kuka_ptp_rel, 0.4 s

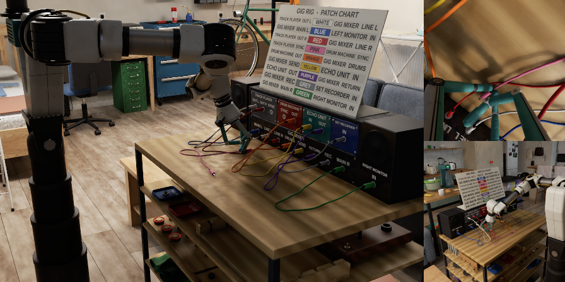R joints 89 24 -119 99 62 -64 -11, 637 -66 -13, 31 -8 -95, -13 98 -13, 27, tips 0 -11 174, -38 -22 123, -4 4 172. Torso joints 416. Base. Camera -212 -1421 569, 45 84 -31, 88 -48 -2

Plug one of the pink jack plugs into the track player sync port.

PTP_REL {A1 1.59, A2 0.45, A3 -0.02, A4 1.37, A5 1.08, A6 -0.50, A7 0.07}
GRIP(23.8)
SET_torso({t1 1.8})
